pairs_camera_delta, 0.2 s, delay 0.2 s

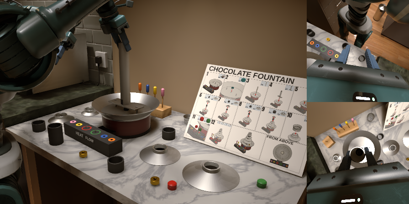R -110 -207 1076, 33 77 55, 64 25 -73, 39. L -384 -155 1059, -29 88 -38, -91 -14 38, 46. Base. Camera 487, 1 -95 -32

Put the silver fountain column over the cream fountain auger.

R: position x=-1 y=+17 z=+6 grip=-39 | L: position x=+0 y=+0 z=+0
